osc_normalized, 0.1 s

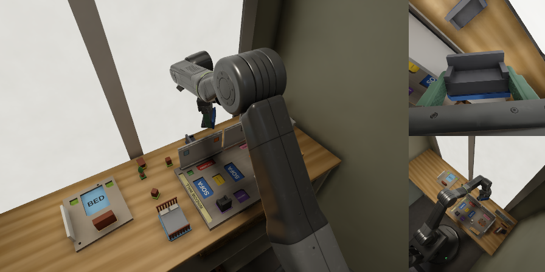R 685 -162 168, -9 -11 -99, 76 -65 1, 80. Base. Camera 123 221 731, 60 -38 -70, -55 -84 -2

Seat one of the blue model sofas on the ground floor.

[-0.142, 0.062, 0.028, 0.004, 0.003, 0.140, -0.30, 0.000, 0.000, 0.000]
